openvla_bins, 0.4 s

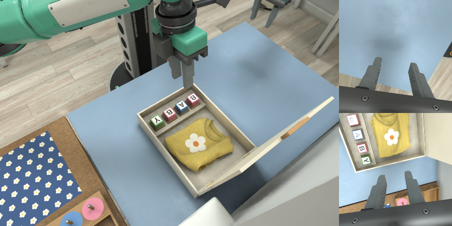R 27 -76 502, 11 64 76, 57 58 -58, 31. L 292 -298 745, -1 53 85, -70 -61 38, 46. Camera 1474, 1 -53 -85

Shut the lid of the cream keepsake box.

163 124 69 109 139 121 72 128 128 128 128 128 128 107
